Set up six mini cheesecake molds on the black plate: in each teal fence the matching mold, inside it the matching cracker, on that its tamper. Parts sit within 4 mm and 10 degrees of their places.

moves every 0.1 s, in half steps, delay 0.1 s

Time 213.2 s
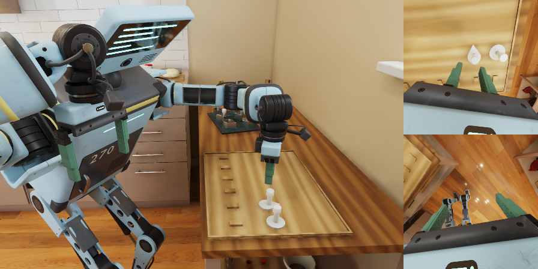C523 R447569368501600500450500414110e387544330 L543616422500600501467500406039e529575498

L502502495
hold
hold
hold
L501512497500500500494
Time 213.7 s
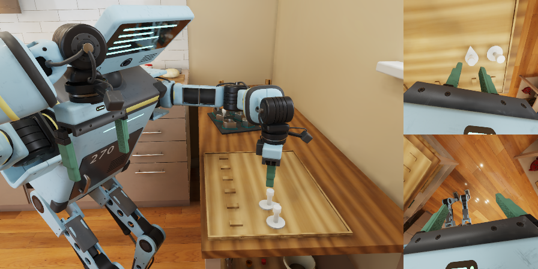C523 R447569368501600500450500414110e387544330 L544617421500600500467500406039e528576496

L502524495
L501540497
L500550500
L500546500
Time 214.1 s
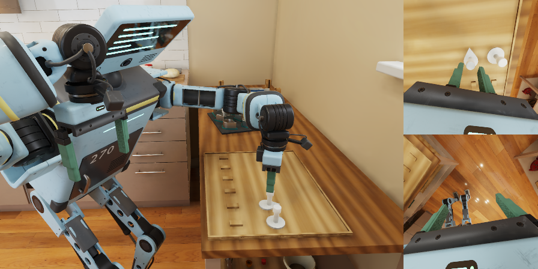C523 R447569368501600500450500414110e387544330 L544623420500600500467500406033e528578495

L500528500
L500512500
L500504500
hold
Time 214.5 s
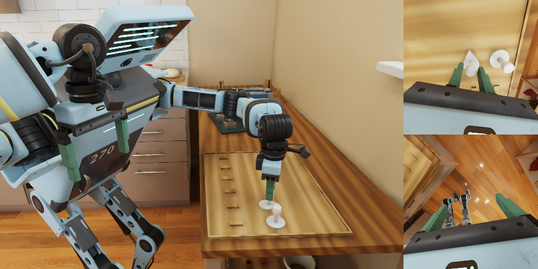C523 R447569368501600500450500414110e387544330 L544629420500600500467500406033e528581496

L500500500500500500480
hold
hold
hold
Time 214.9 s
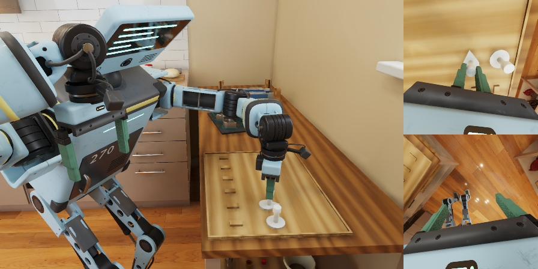C523 R447569368501600500450500414110e387544330 L544629420500600500467500406020e528581496

hold
L500500500500500500491
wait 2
L500486500
L500470500
L499442503
L499422513
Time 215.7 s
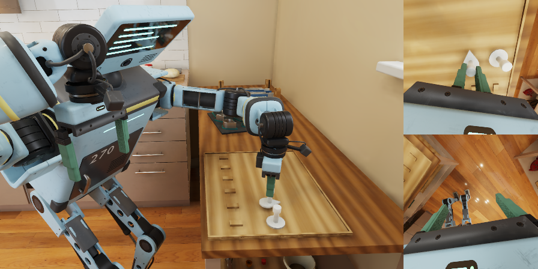C523 R447569368501600500450500414110e387544330 L544626420500600500467500406020e528580496

L497414536
L495420558500502500500e509444557
L493438580500504500500e510452580
L490460594501506502500e507466594
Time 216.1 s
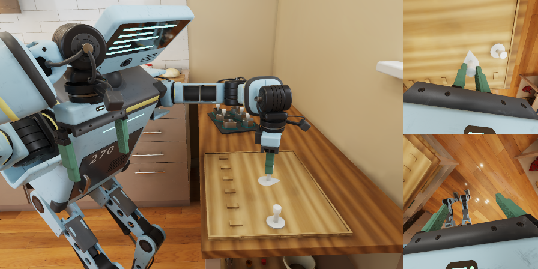C523 R447569368501600500450501414110e387544330 L543608427501600500466500406020e529570502

L489480603501510502500e502474603
L488492606501514502500e495486607
L487496608501516502500e490502605
L489500608501516502500e484512601
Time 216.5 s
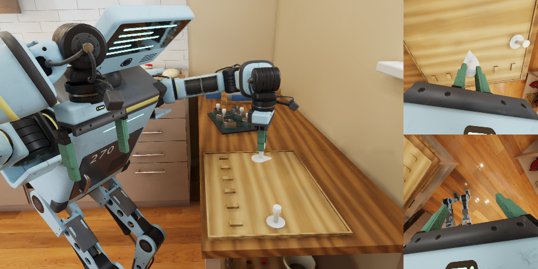C523 R447569368501600500450501414110e387544330 L541602452501600499458500409020e529565530

L489502608501518502500e477512599
L489502608501518502500e469508602
L489502608503518501500
L489500608503518501500
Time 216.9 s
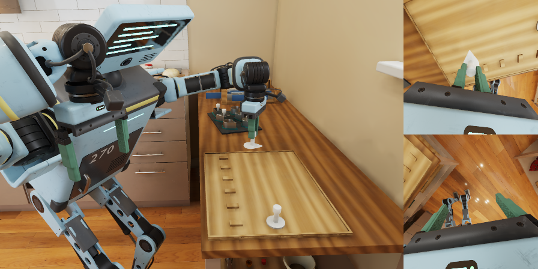C523 R447569368501600500450501414110e387544330 L539603472500600499448499414020e525567546

L489498608501516502500
L489500608500516500500
L489500608500518500500
L488500606501518502500
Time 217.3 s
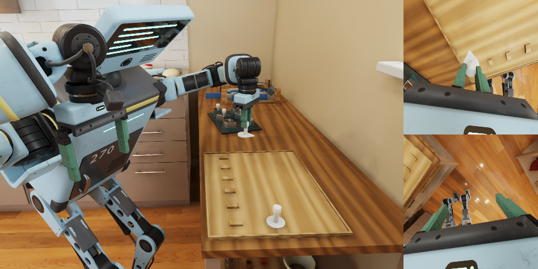C523 R447569368501600500450501414110e387544330 L536602496500600500438500422020e514570567

L488500606501516502500
L489500608502516499500
L489500608502516499500
L489500608501518502500
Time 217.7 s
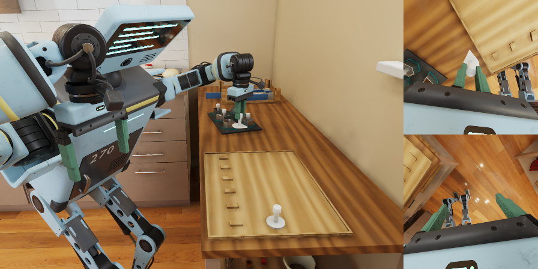C523 R447569368501600500450501414110e387544330 L534603519500600500428500430020e497572583

L489500608501518502500
L489500608502516499500
L489500608502514499500
L489502608500512500500e420492527
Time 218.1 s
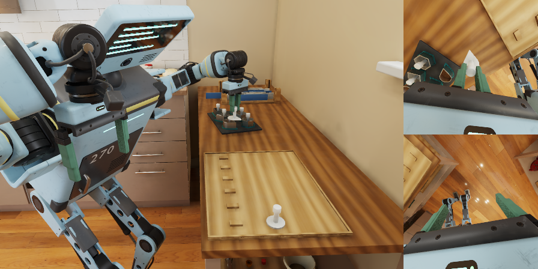C523 R447569368501600500450501414110e387544330 L531603542500600500420500440020e479574593

L488504606500510500500e420472521
L488508606502508499500e422458516
L489512597e435456509
L491518585e450470505
